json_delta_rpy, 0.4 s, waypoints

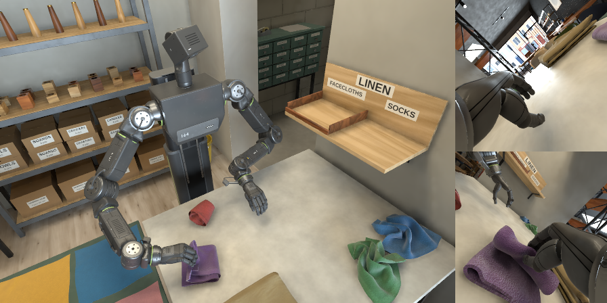R 503 -237 57, 19 52 -84, 29 78 55, 5, tips 13 32 103, 17 50 105, 4 50 105, -11 46 102, -23 47 92. L 445 73 56, 46 -3 -89, -88 5 -46, 40, tips 13 -13 104, 18 -66 105, 4 -65 106, -11 -66 102, -23 -67 92. Base. Camera 1081 -342 907, -73 36 -58, 49 87 -8

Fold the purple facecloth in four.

{"right": {"position": {"x": -4.1, "y": -10.3, "z": -16.9}, "rotation": {"roll": 1.8, "pitch": -0.6, "yaw": -0.2}, "grip": 0.00, "thumb": {"thumb_x": 0.0, "thumb_y": 5.5, "thumb_z": -1.9}, "index": {"index_x": -0.1, "index_y": -4.0, "index_z": -1.2}, "middle": {"middle_x": 0.1, "middle_y": -1.8, "middle_z": -0.7}, "ring": {"ring_x": 0.0, "ring_y": -0.5, "ring_z": -0.2}, "little": {"little_x": 0.1, "little_y": 0.0, "little_z": 0.0}}, "left": {"position": {"x": -0.1, "y": 0.0, "z": -0.1}, "thumb": {"thumb_x": 0.1, "thumb_y": 0.2, "thumb_z": 0.0}, "index": {"index_x": 0.0, "index_y": -0.2, "index_z": 0.0}, "middle": {"middle_x": 0.0, "middle_y": 0.4, "middle_z": -0.1}, "ring": {"ring_x": 0.0, "ring_y": 0.3, "ring_z": 0.0}, "little": {"little_x": 0.1, "little_y": 0.4, "little_z": 0.0}}, "base": {"forward": 0.2, "left": 0.1, "turn_left": 0.0}}
